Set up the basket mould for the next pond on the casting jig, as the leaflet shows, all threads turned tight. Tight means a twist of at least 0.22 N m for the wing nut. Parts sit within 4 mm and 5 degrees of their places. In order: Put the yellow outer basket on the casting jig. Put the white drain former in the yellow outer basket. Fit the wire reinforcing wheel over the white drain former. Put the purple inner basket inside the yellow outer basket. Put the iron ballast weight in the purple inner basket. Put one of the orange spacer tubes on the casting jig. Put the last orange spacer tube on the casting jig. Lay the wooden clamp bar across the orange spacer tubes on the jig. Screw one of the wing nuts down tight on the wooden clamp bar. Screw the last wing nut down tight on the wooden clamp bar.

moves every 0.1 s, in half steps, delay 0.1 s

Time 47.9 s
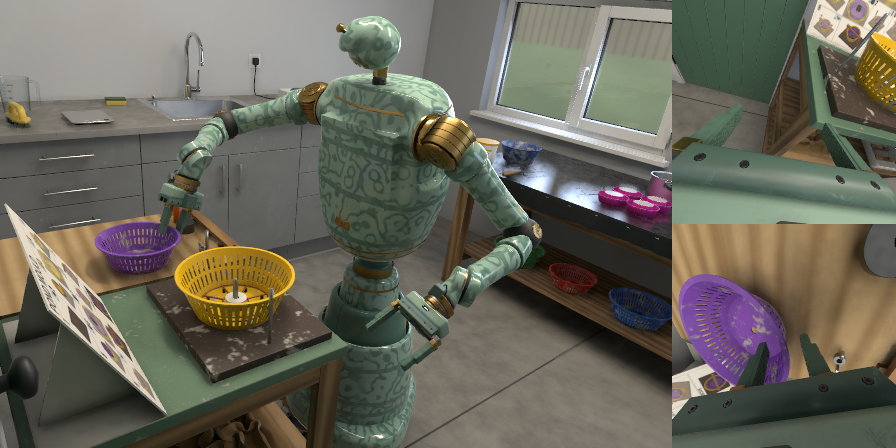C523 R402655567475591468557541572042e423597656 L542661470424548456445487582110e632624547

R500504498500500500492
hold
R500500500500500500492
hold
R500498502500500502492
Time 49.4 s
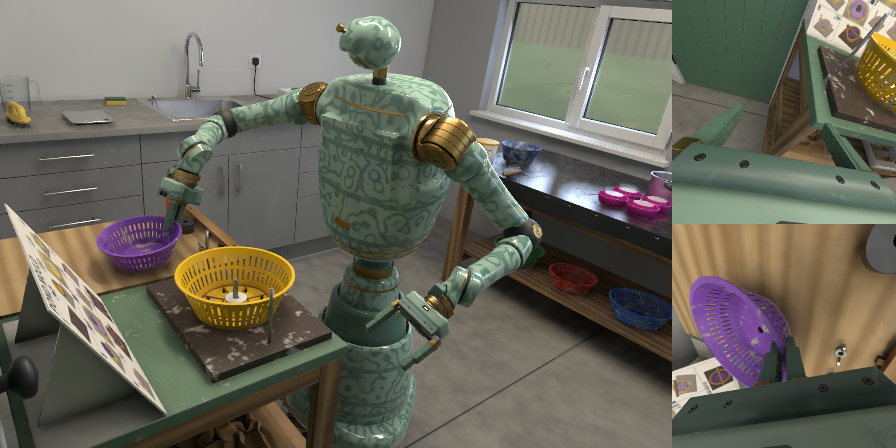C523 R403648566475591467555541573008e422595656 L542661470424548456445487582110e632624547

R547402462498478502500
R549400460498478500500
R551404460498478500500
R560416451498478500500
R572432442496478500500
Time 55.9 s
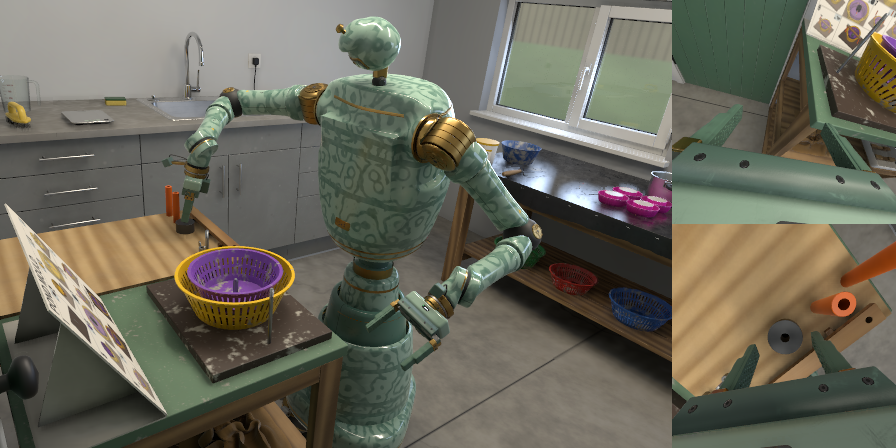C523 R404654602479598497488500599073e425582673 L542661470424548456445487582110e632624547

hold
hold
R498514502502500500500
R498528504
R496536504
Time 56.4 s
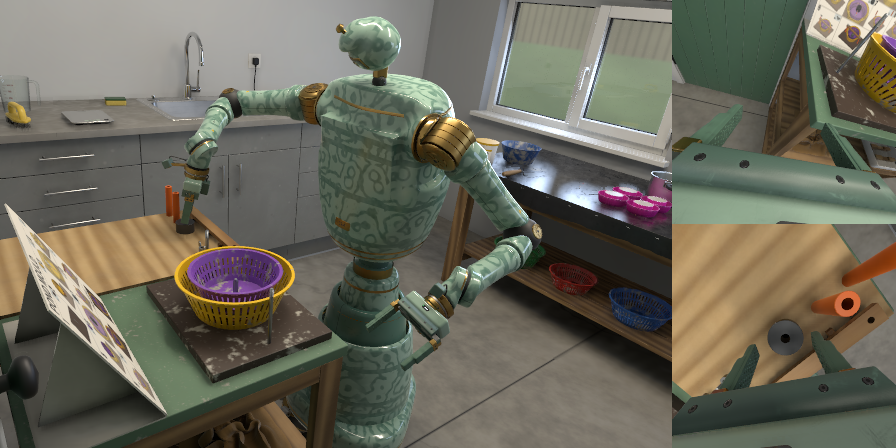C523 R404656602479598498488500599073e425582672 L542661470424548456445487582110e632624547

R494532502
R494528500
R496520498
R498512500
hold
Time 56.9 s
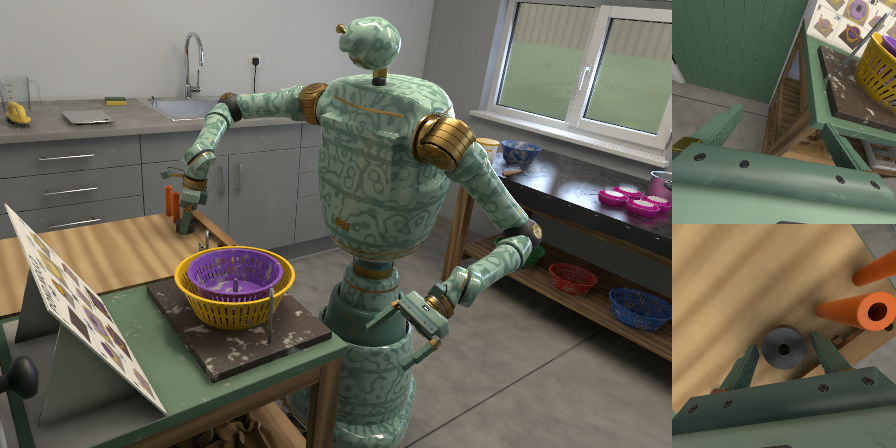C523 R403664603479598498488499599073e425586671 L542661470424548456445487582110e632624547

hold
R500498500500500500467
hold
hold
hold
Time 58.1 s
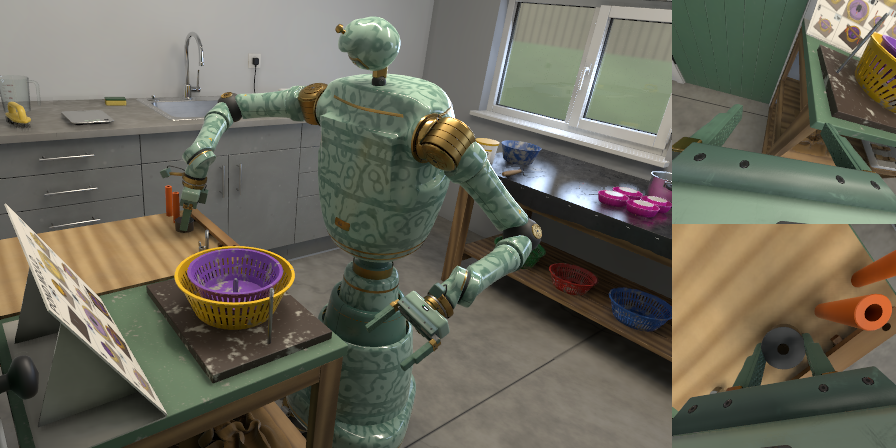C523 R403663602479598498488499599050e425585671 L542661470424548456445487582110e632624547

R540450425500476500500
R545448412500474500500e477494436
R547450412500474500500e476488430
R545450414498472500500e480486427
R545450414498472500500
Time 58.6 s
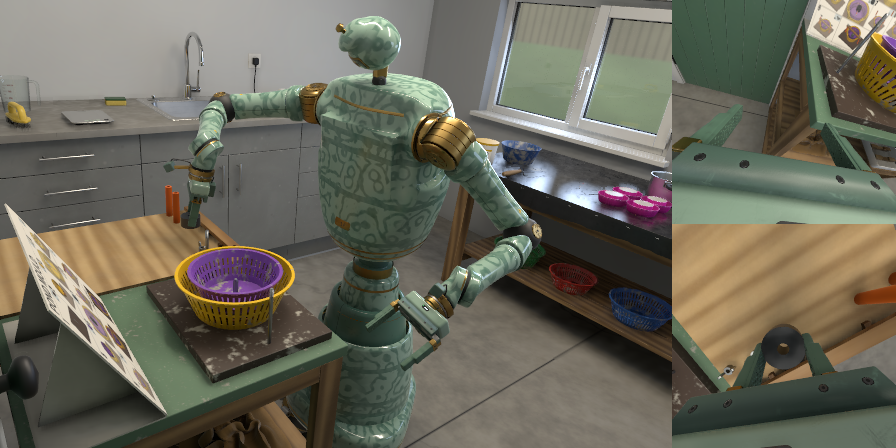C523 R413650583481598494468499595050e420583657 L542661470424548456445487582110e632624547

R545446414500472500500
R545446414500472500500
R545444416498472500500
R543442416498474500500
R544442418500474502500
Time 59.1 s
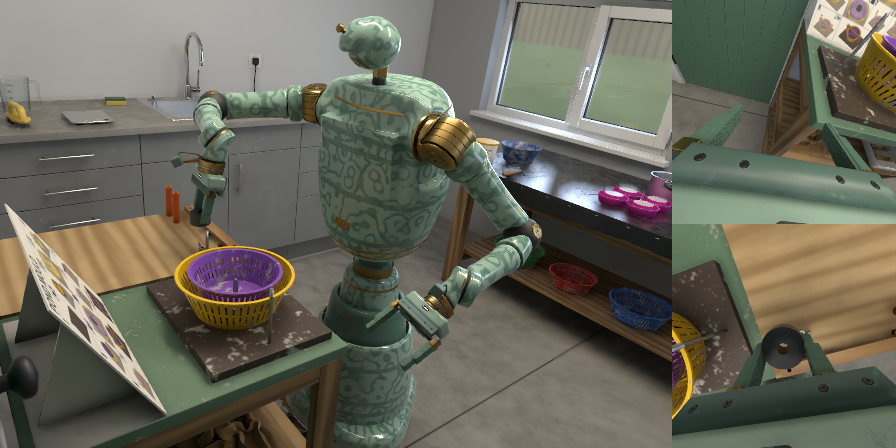C523 R425637561483598489445500583050e417579637 L542661470424548456445487582110e632624547

R545442416500472502500
R545444416500472500500
R545446416498472500500
R545458414498472500500
R549474410498470500500
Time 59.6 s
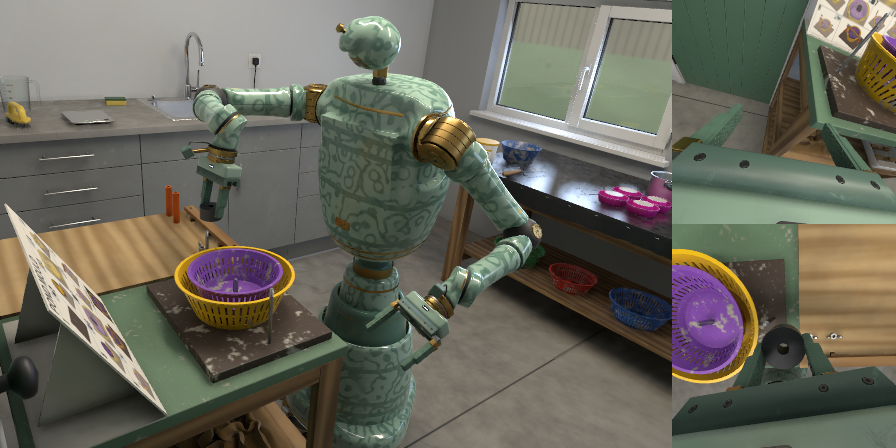C523 R436624541486598486427499569050e421571614 L542661470424548456445487582110e632624547

R549502410500470500500
R547528412500470500500
R546548418498470500500
R544556422498472500500
R538554429498476500500
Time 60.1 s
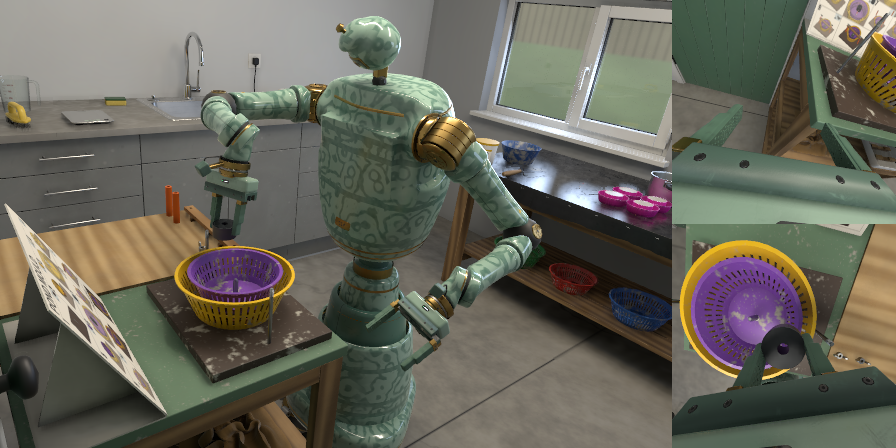C523 R450626515491598483410499544050e432572593 L542661470424548456445487582110e632624547

R535548437498478500500
R526536452498482500500
R518524468498488500500
R507512485
hold
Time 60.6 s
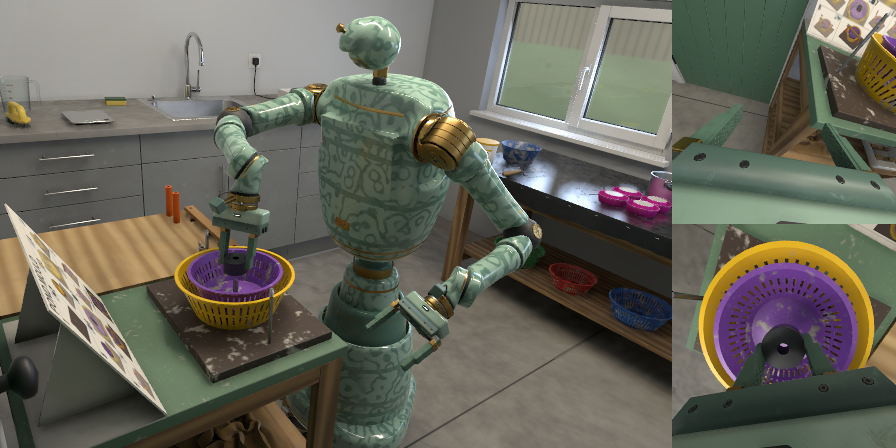C523 R458638500494598481404500527050e443579581 L542661470424548456445487582110e632624547

hold
R500496502
hold
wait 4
R500506506
R501516510
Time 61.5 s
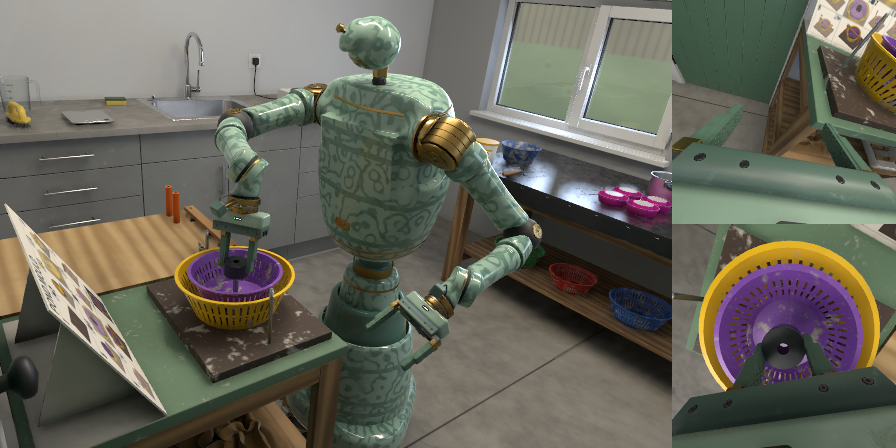C523 R459639500494598480404500527050e444580581 L542661470424548456445487582110e632624547

R501520508
R500520504
R500526502
R500530502
R500532502
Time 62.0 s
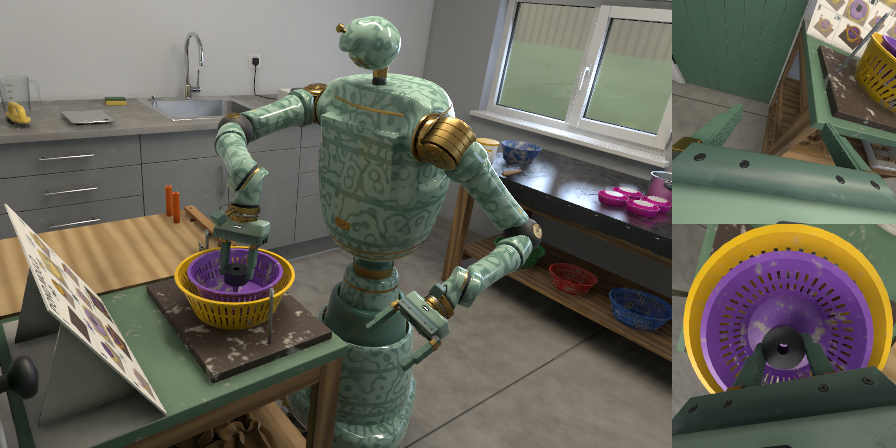C523 R458644501494598480404500527050e444583581 L542661470424548456445487582110e632624547

R500530500
R502524500
R502516502
R500506502
R500500502
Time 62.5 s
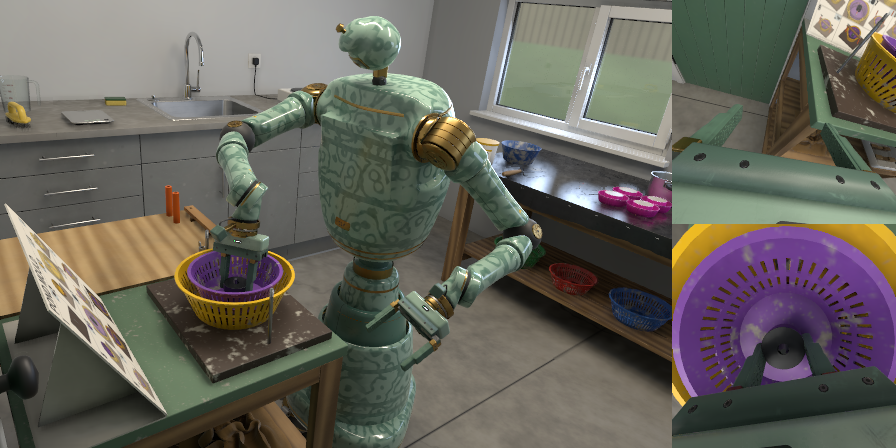C523 R458653501494598480404500527050e445588581 L542661470424548456445487582110e632624547

hold
hold
R502498502500500500518
hold
hold
hold
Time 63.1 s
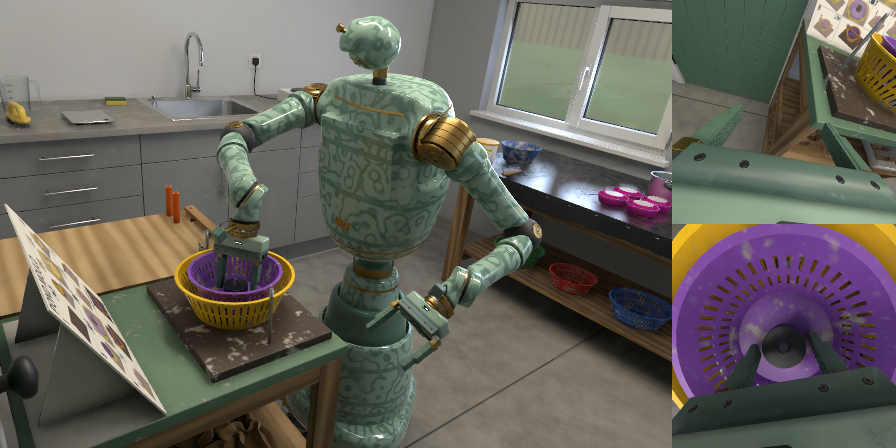C523 R459653501494598480404500527068e445588581 L542661470424548456445487582110e632624547

R500490502
R500470504
R495448512
R484430527500504500500
R470424547500508500497
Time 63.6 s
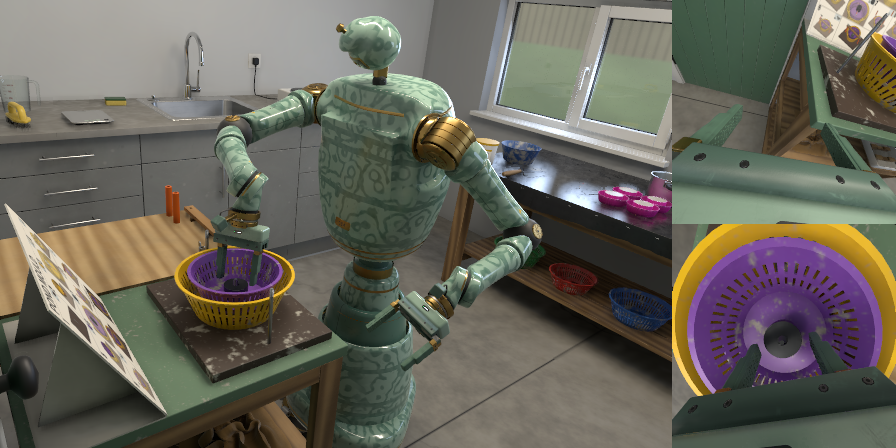C523 R458646503494598480404500527068e443585582 L542661470424548456445487582110e632624547

R457428564502510498500
R448434574502512498500e443468569
R444436579502512498500
R444436579502514498500
R446436577504514498500
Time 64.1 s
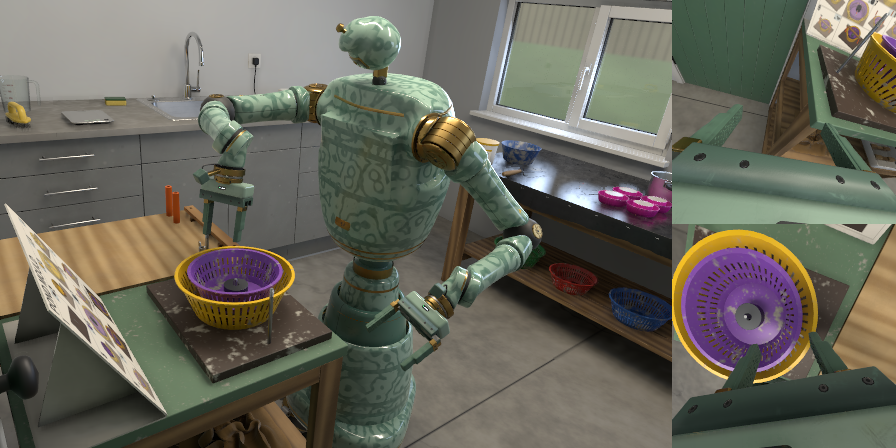C523 R445627520493598480407501537068e429575597 L542661470424548456445487582110e632624547

R446438577504514498496
R446436577504512498500
R444434577502512498500
R444434577502514498500
R444438577502514498497
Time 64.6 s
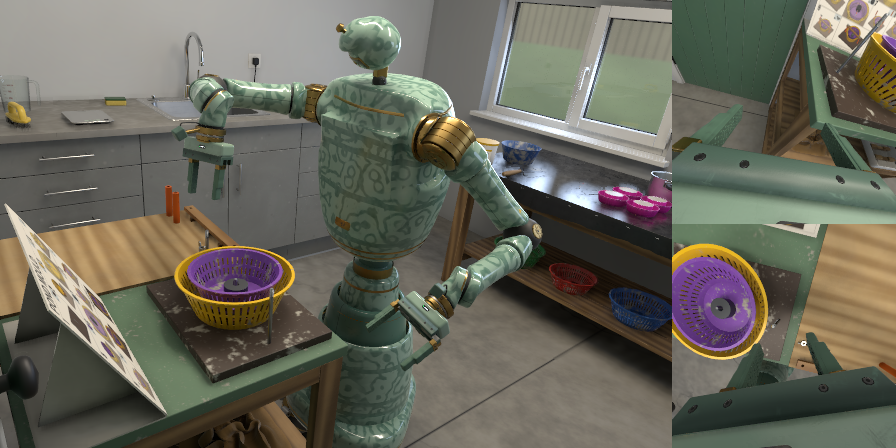C523 R432612537493598482411502546061e420565617 L542661470424548456445487582110e632624547

R444440579502514498500
R440448581504516498500
R436458583504518498500
R433472586504522498497
R429488586502530496500
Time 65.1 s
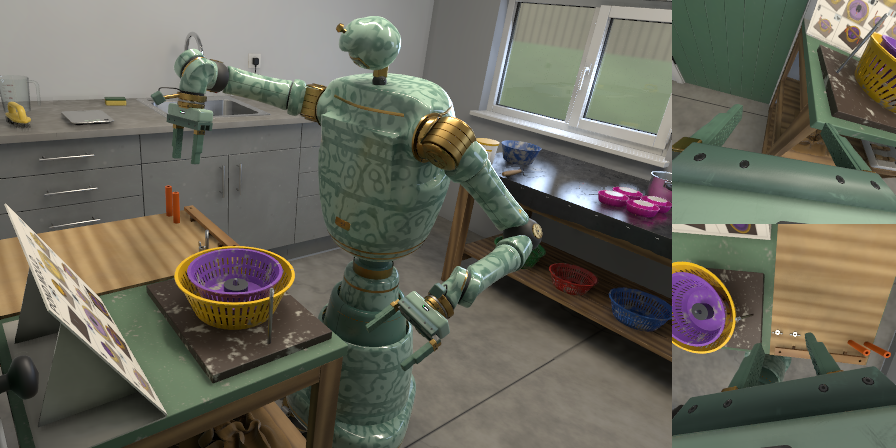C523 R415597560493599485420503559054e418557637 L542661470424548456445487582110e632624547

R427504586504536496500
R425514586504536496500
R427518584504536496496
R427520584504536496500
R427520584504536496500
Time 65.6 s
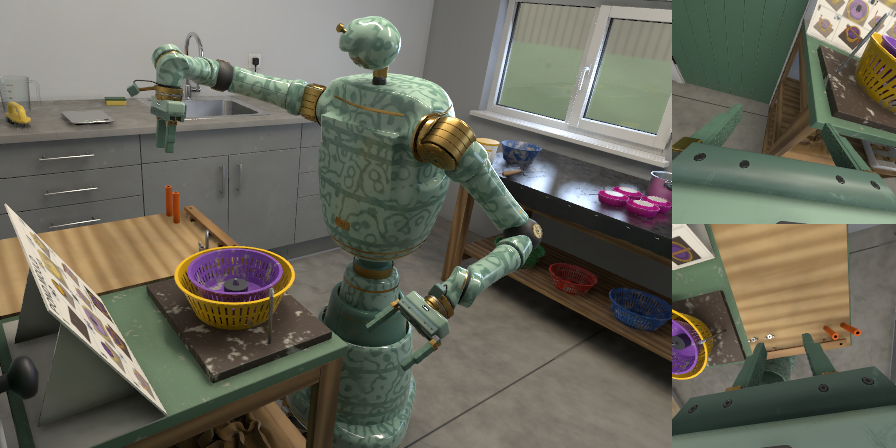C523 R395599582493599489442505582051e419559655 L542661470424548456445487582110e632624547

R429520584502536496500
R435518588502536498497
R443514595504536498500
R458510602504532496500
R474504606502526496500
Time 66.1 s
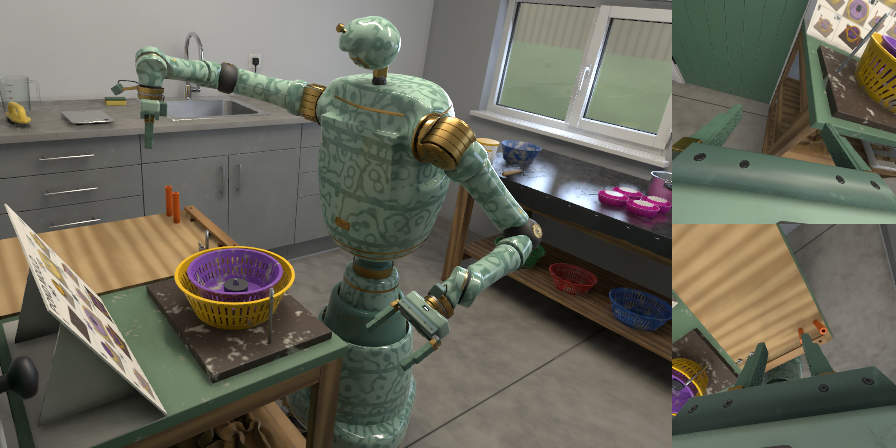C523 R379604603494600493469505595048e422562666 L542661470424548456445487582110e632624547

R487500611502522498497
R499496612502520500500
R505494612504518498500
R507492610504518498500
R509494610502520498497
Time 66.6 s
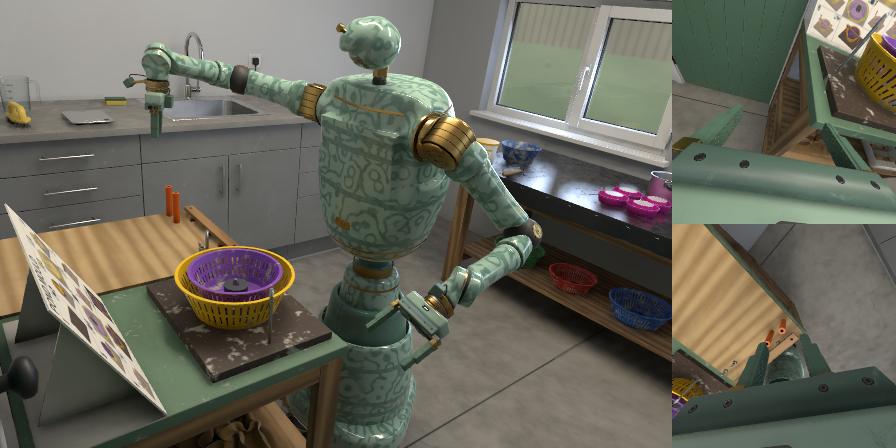C523 R376604632495600496489504599045e430565682 L542661470424548456445487582110e632624547

R511500611502520498500
R515516607502522496500
R520538597502524496500
R524564578504524498500
R531584556504522498500
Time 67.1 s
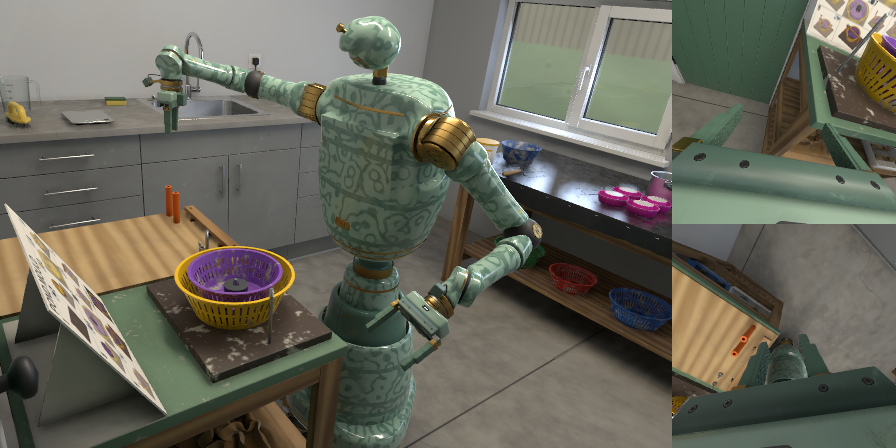C523 R379609663498600498511503599042e441570696 L542661470424548456445487582110e632624547

R531592538502518498500e538528529 Le500500498
R530590528500516498500
R526576520500514498500
R519554515502512498500
R511532507
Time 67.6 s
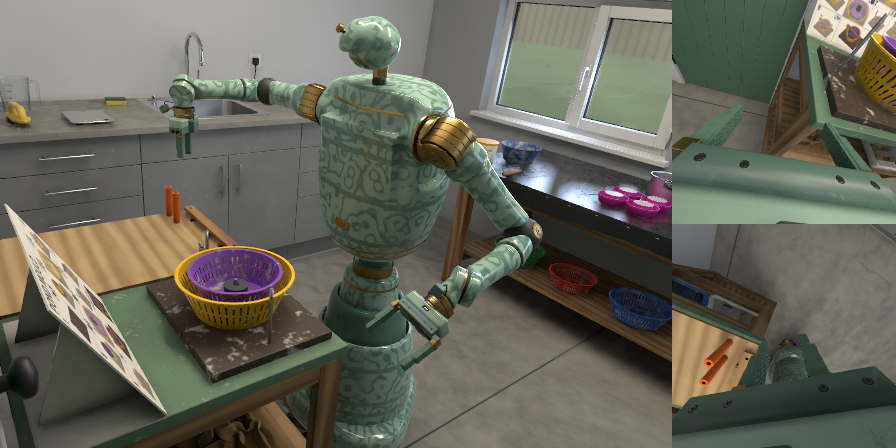C523 R386631671500600500527501596042e451576704 L542661470424548456445487582110e632624547

R506514504500502500500
R502502502
hold
hold
hold
hold
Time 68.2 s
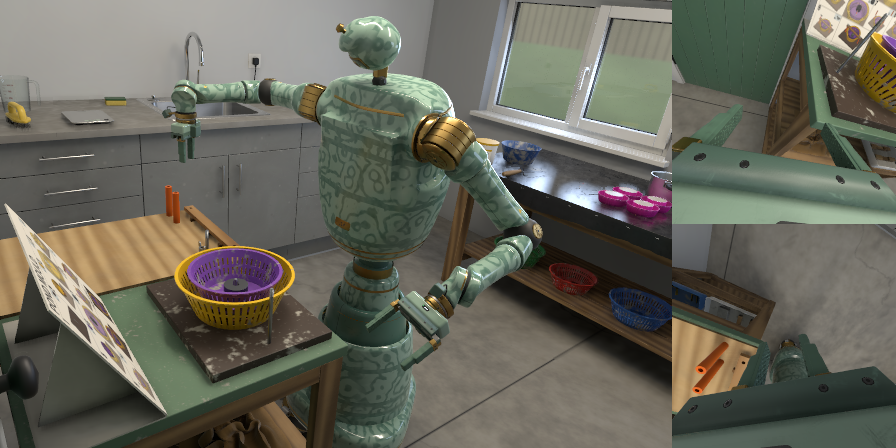C523 R387634672500600500529500596042e452576704 L542661470424548456445487582110e632624547

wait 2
B502502502
B508510506
B516520512
R499496492 B524529517
B528534521
B529535522
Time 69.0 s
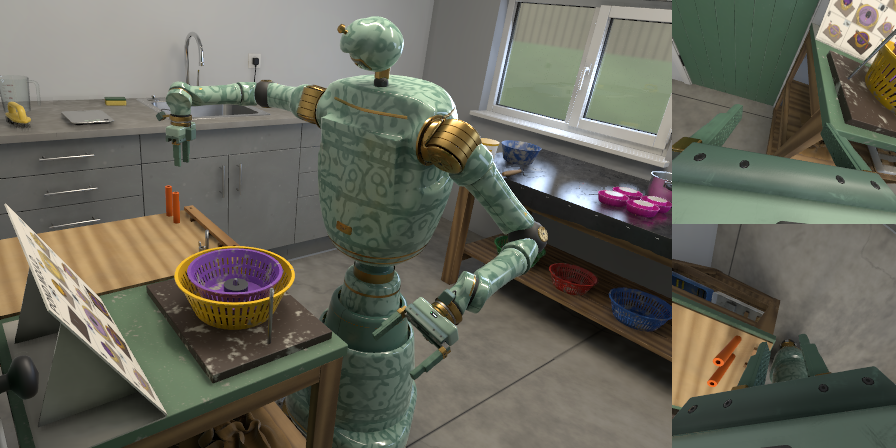C523 R386634662500600499526501596042e449576692 L545661464425548454443487581110e634624540

B526532520
B521526516
B513517510
hold
hold
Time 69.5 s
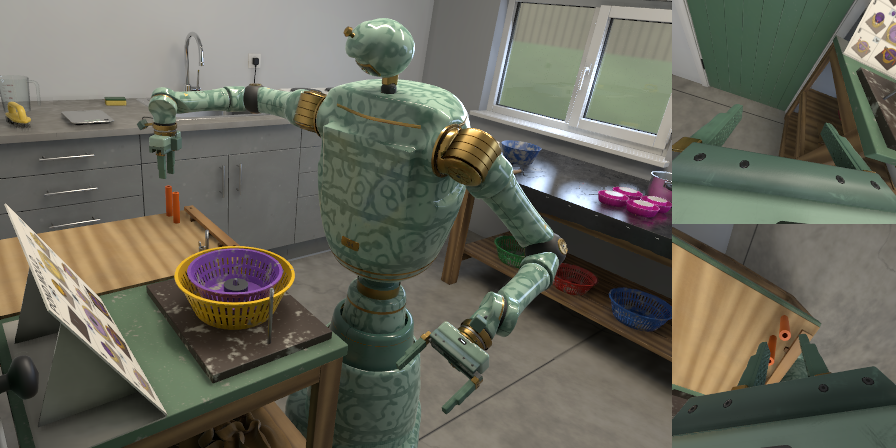C523 R384633627500600500519500598042e445576666 L557662441428548450437487577110e639624527

hold
hold
hold
hold
R500500502
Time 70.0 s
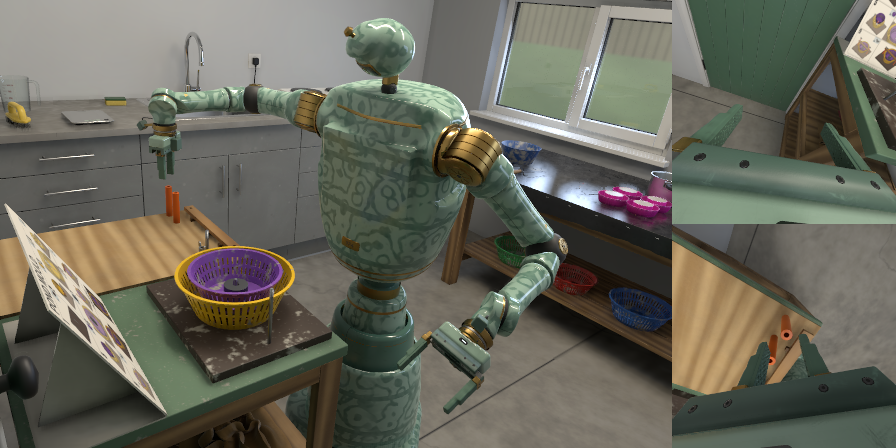C523 R384634627500600500519500598042e445576666 L557662442429548449437487577110e639624527

hold
hold
R502508498
R504518498
R504524500
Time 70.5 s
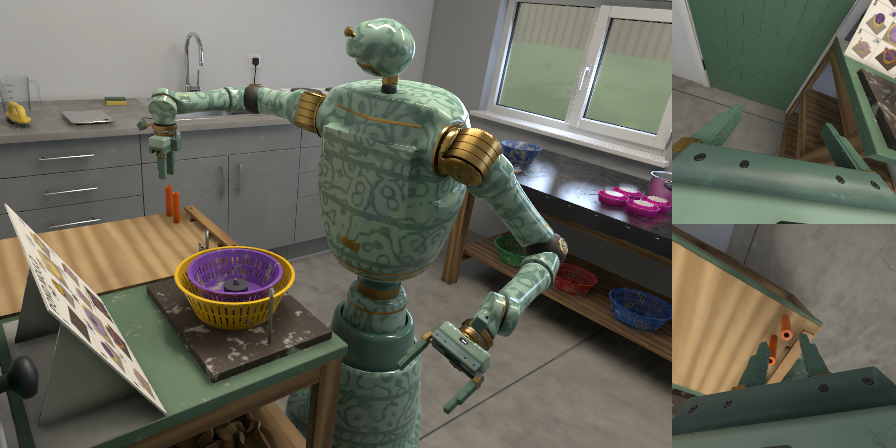C523 R384634627500600500519500598042e445576666 L557661442428548449437487577110e639624527

R502522500
R502512500
hold
hold
hold
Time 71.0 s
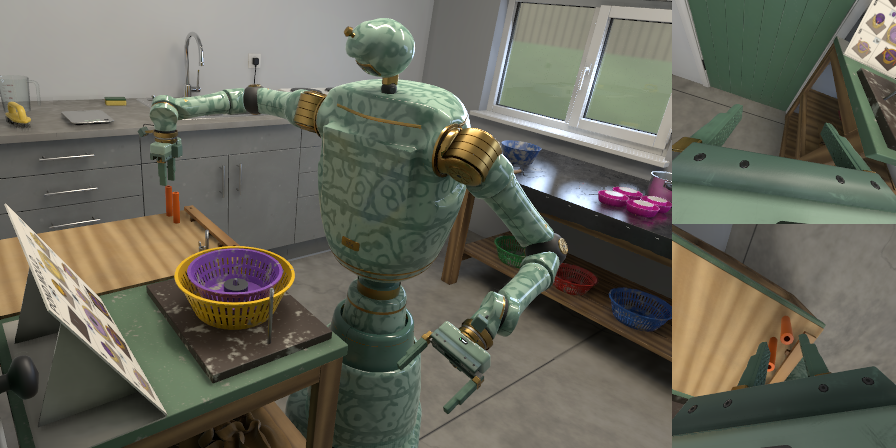C523 R384639627500600500519500598042e445576666 L557661442428548449437487577110e639624527

R500514504
R502530506500500498500
R502536506
R500536502
R500530500
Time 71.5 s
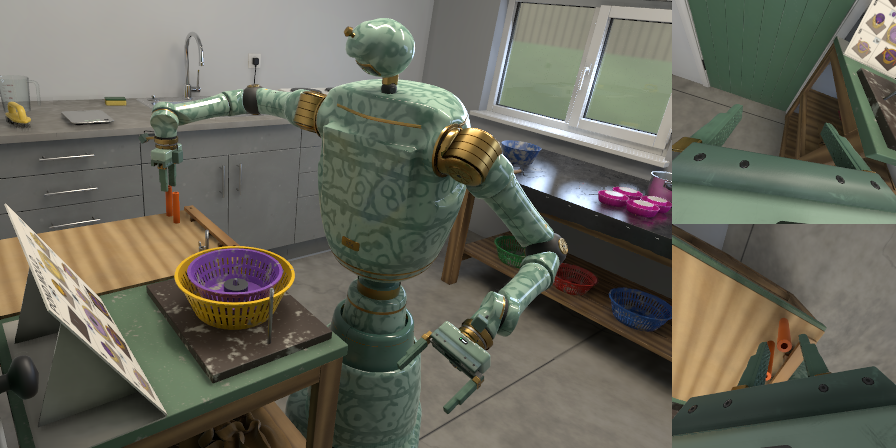C523 R384645628501600500519500598042e445577666 L557661442429548449437487577110e639624527

R500522500
R502512500
hold
hold
R500500500500500500467
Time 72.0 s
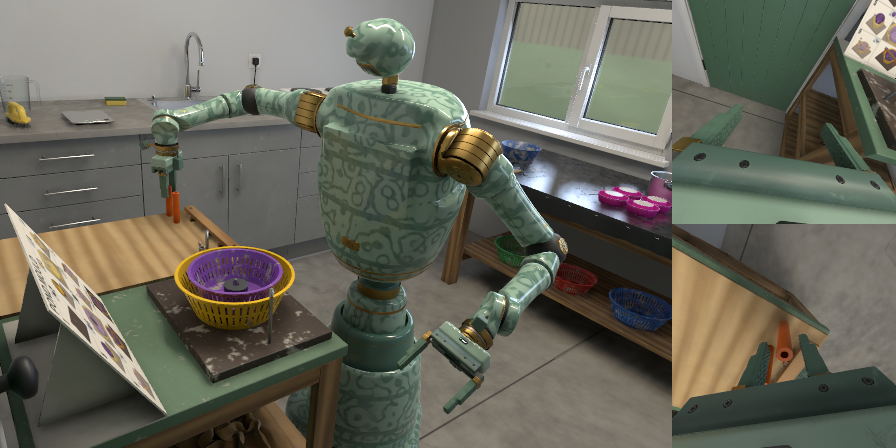C523 R385649628501600500519500598042e444577665 L557661442428548449437487577110e639624527

hold
hold
R500498500
hold
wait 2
R500478500500500500505
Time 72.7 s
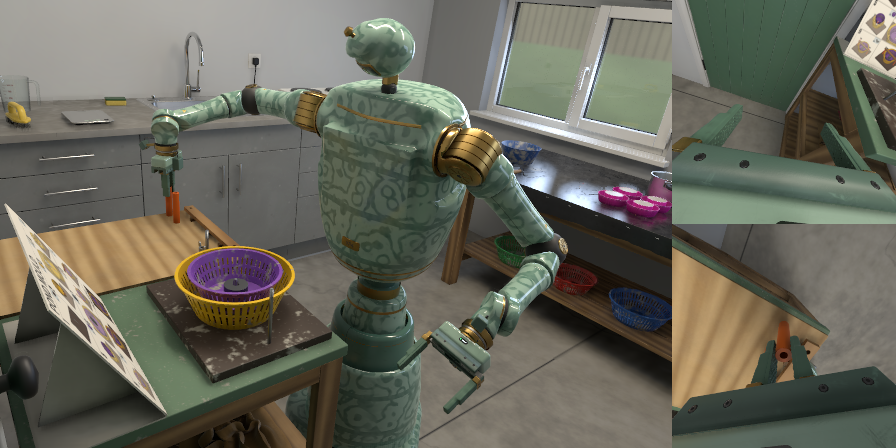C523 R384649628501600500519500598019e444577665 L557661442428548449437487577110e639624527

R500456498
R498442480500494500500e498498498
R494440456500484500500e483498485
R490448427500472500500e466486473
R488458407500464500500
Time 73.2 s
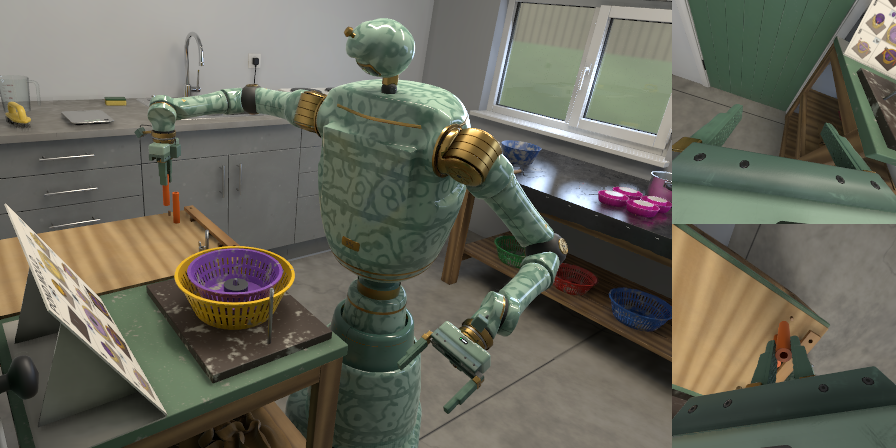C523 R384637622500600500512500599019e443576664 L557661442429548449437487577110e639624527

R494464396500462500500
R500464396500462500500
R510462397500460500500
R520462400500460500500
R528460401498462500500
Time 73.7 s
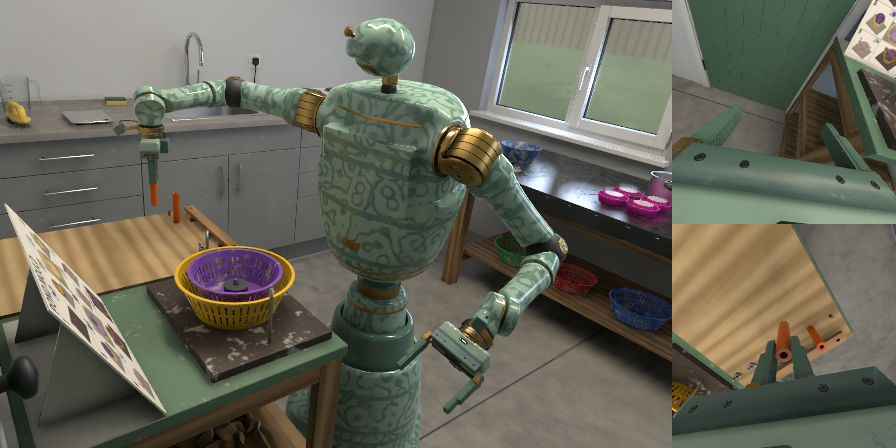C523 R383628598500600501480500598019e431570652 L557661442429548449437487577110e639624527

R534458403498462500500
R536458403500462500500
R536460405500462498500e469468438
R536460403500460498500e471464434
R538460405500460500500e476466430
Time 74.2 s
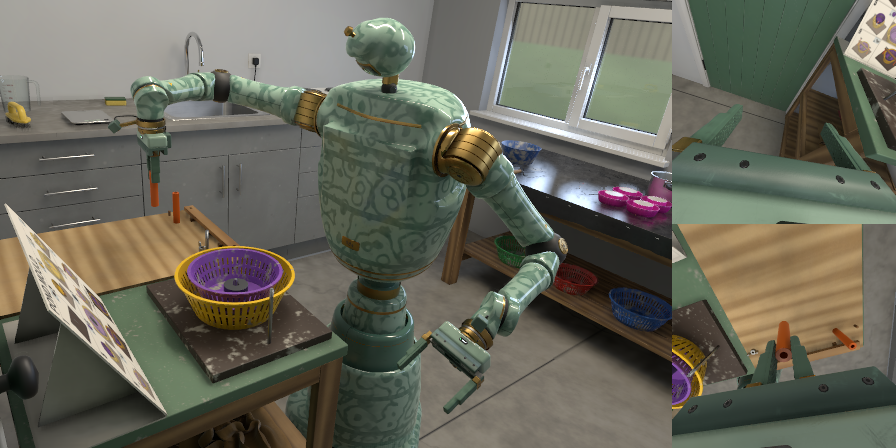C523 R393616569500600500444500583019e423564637 L557661442429548449437487577110e639624527

R543464406500462500500e480472429
R547468408498462500500e484474427
R553472409498462500500e488474425
R557476411500462500500
R561482413500460498500
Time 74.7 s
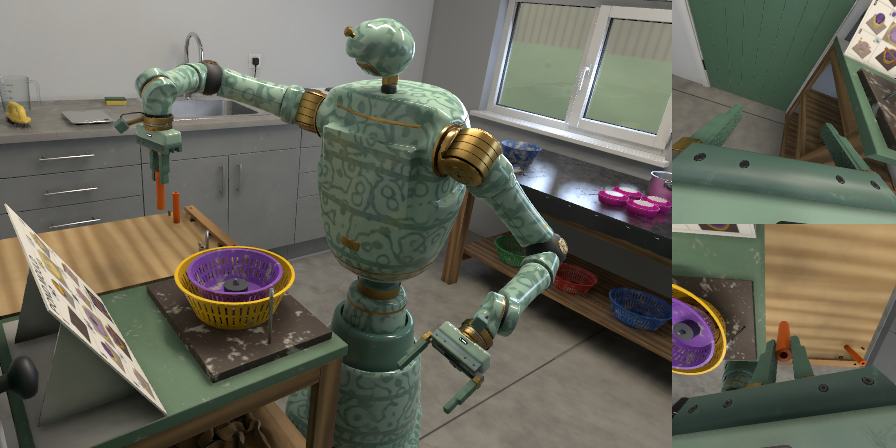C523 R406608545500600501418499558019e418556617 L557661442429548449437487577110e639624527

R566488416500460498500
R572490418498462500500
R574492420498462500500
R578494420500462500500
R578496420500462498500
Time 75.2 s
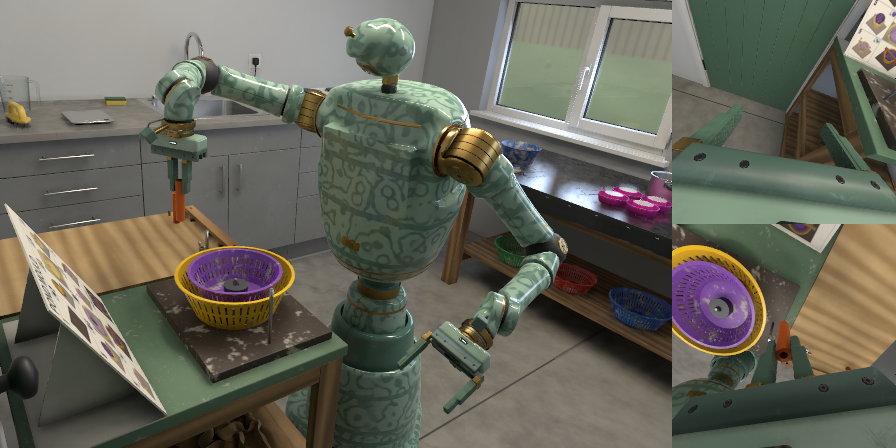C523 R423605525500600501404499529019e419551596 L557661442429548449437487577110e639624527

R578496422500460498500
R576496422498460500500
R578496422498462500500
R578496420498462500500
R578498420500462500500
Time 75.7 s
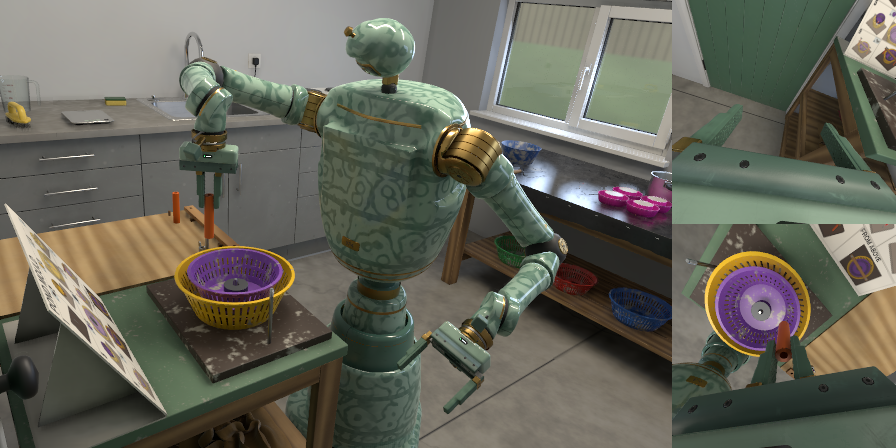C523 R443604504500600501400500493019e426549573 L557661442429548449437487577110e639624527

R578500422500462500500
R580506425498460500500
R581514429498460500500
R575518436500464500500
R568518442500468500500
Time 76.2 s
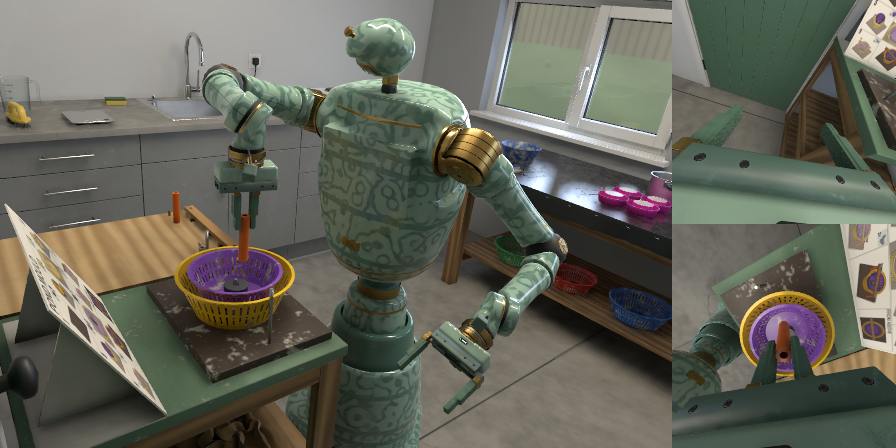C523 R465606484499600501409500458019e441549551 L557661442429548449437487577110e639624527

R553516456498476498500
R536512469498484498500
R517504485498492500500
hold
hold
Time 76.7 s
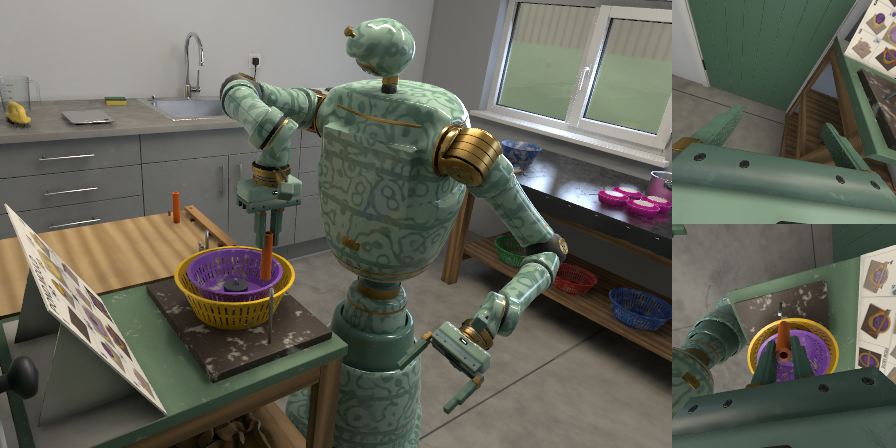C523 R478609473499600501419500441019e453552541 L557661442429548449437487577110e639624527

R498500502500500500500
R500500500
R508506495
R513510489500500498500
R517512487
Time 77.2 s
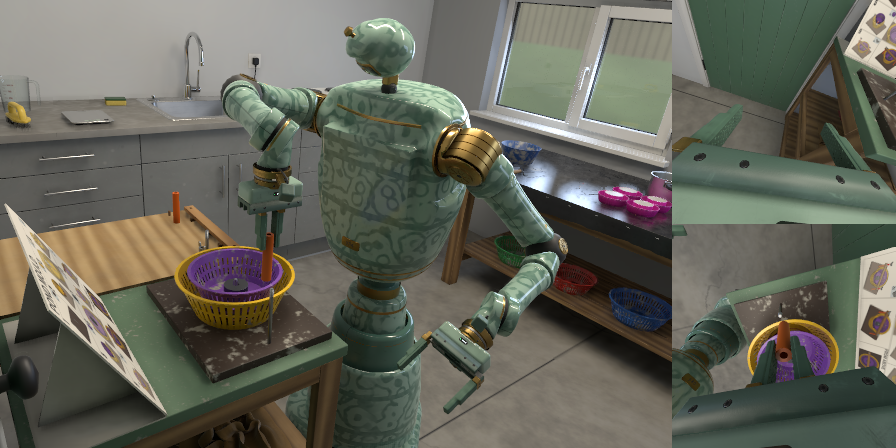C523 R478610473499600501419500441019e454552540 L557661442429548449437487577110e639624527

R515512487498500498500
R509510493
R502508498
R500510500
R500512500
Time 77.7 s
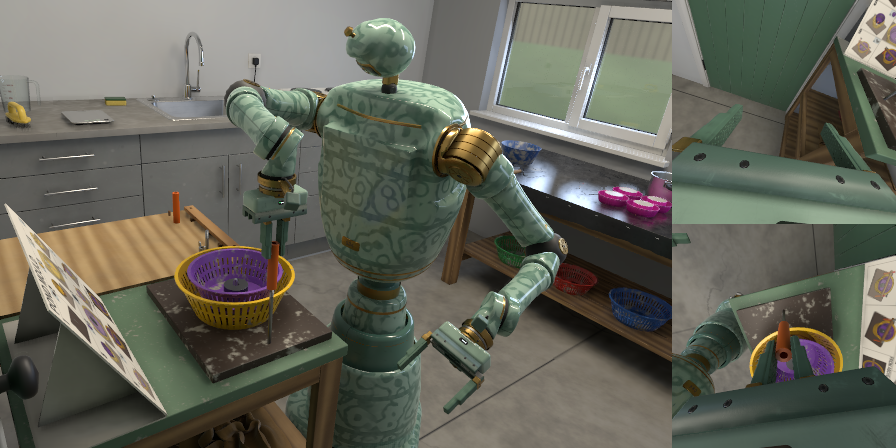C523 R481613470501600500419500441019e456554538 L557661442428548449437487577110e639624527

R500518502
R500522502
R500524502
R500520500
R500512500
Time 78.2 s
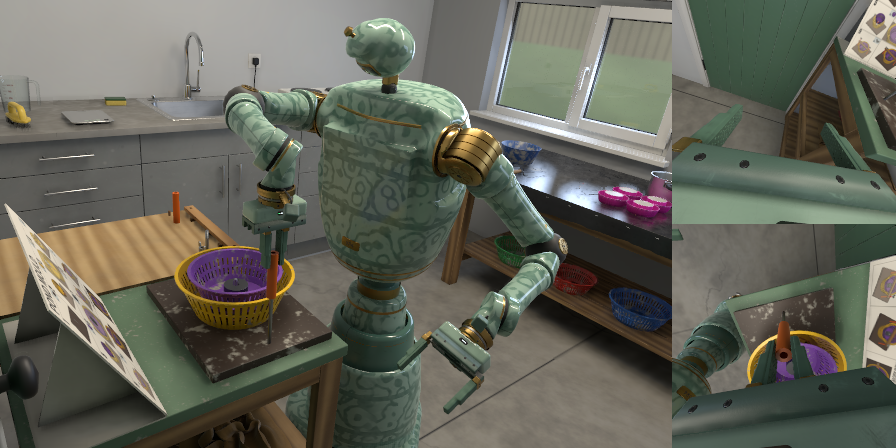C523 R481619470501600500419500441019e456557538 L557661442429548449437487577110e639624527

R500504502
hold
hold
R500516500
R502536500
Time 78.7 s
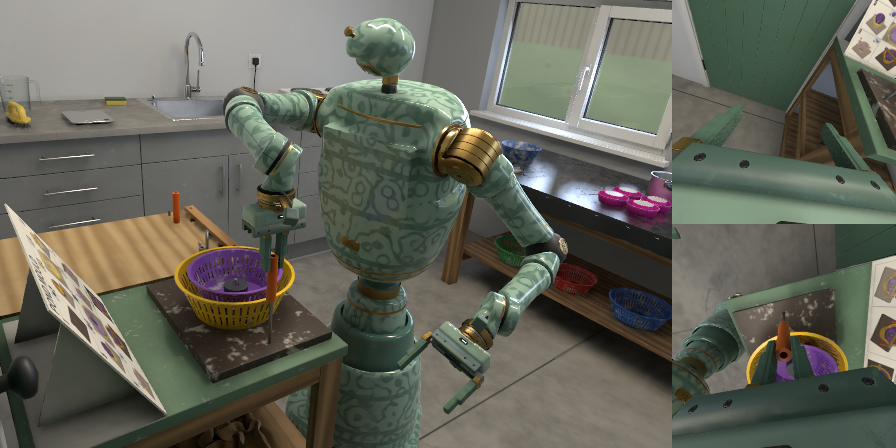C523 R481620470501600500419500441019e456558538 L557661442428548449437487577110e639624527

R502554500
R502560500
R502564500
R502564500
R502558500
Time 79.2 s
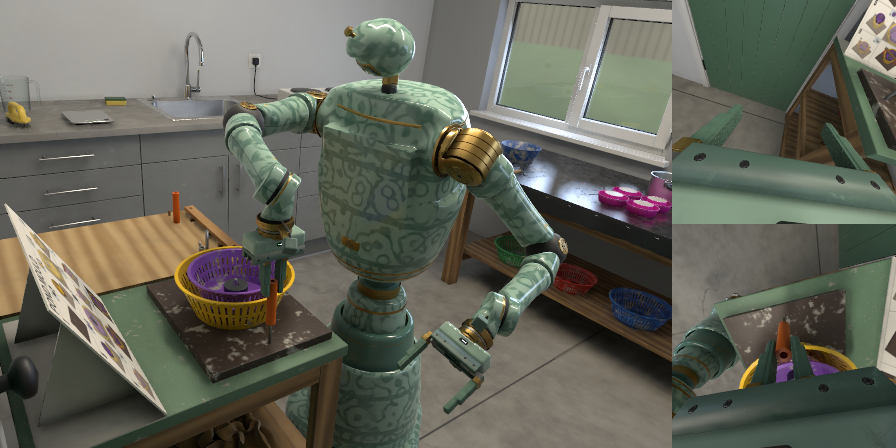C523 R481635470501600500419501441019e456567537 L557661442429548449437487577110e639624527

R502548500
R502534502
R502522502
R502512500
hold
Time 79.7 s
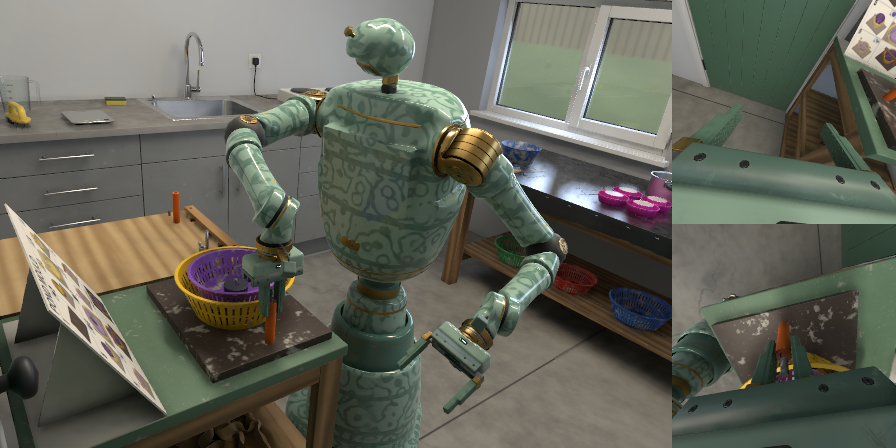C523 R481645470500600500419500441019e457574536 L557661442429548449437487577110e639624527

hold
hold
R502498500500500498511
hold
R500498500500500500500
hold
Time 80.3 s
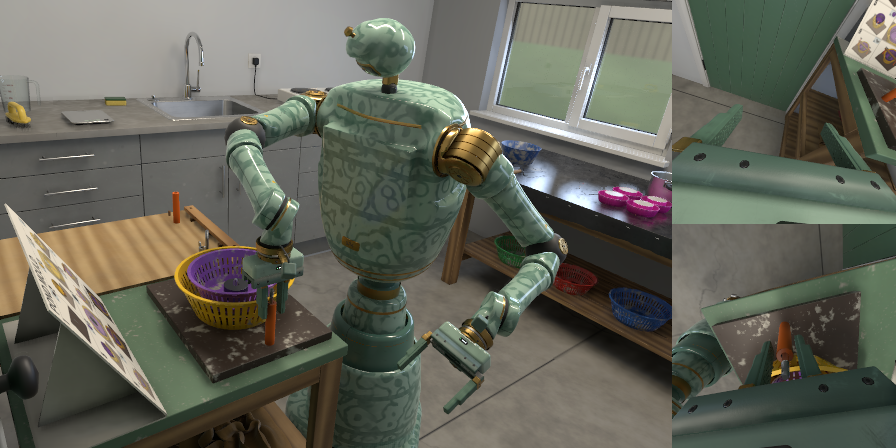C523 R482646470501600500419501441030e457574536 L557661442428548449437487577110e639624527

R498486502
R498466500
R500440500
R500418502
R485418517
